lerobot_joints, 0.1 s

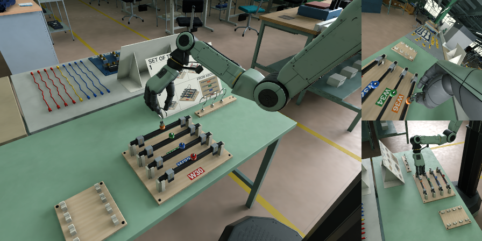R joints 5 22 85 35 -92 -63, 632 76 191, -1 0 -100, 43 90 0, 15, tips 19 39 149, 27 73 150, 5 73 150, -16 73 145. Torso joints 827. Base. Camera 177 621 709, 43 -64 -63, -82 -57 2
{"j1.pos": 4.9, "j2.pos": 21.6, "j3.pos": 85.4, "j4.pos": 34.6, "j5.pos": -92.4, "j6.pos": -63.5, "grip.pos": 13, "thumb_x.pos": 19.4, "thumb_y.pos": 38.9, "thumb_z.pos": 149.0, "index_x.pos": 27.5, "index_y.pos": 72.6, "index_z.pos": 150.0, "middle_x.pos": 5.0, "middle_y.pos": 72.6, "middle_z.pos": 150.1, "ring_x.pos": -16.0, "ring_y.pos": 73.5, "ring_z.pos": 145.3, "t1.pos": 826.9, "forward.pos": 0.0, "left.pos": 0.0, "turn_left.pos": 0.0}

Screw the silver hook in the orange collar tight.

{"j1.pos": 3.1, "j2.pos": 16.4, "j3.pos": 93.3, "j4.pos": 27.7, "j5.pos": -85.0, "j6.pos": -46.7, "grip.pos": 12, "thumb_x.pos": 19.5, "thumb_y.pos": 40.1, "thumb_z.pos": 148.5, "index_x.pos": 27.4, "index_y.pos": 72.7, "index_z.pos": 149.9, "middle_x.pos": 5.8, "middle_y.pos": 72.7, "middle_z.pos": 149.3, "ring_x.pos": -16.0, "ring_y.pos": 73.9, "ring_z.pos": 145.2, "t1.pos": 826.8, "forward.pos": 0.0, "left.pos": 0.0, "turn_left.pos": 0.0}
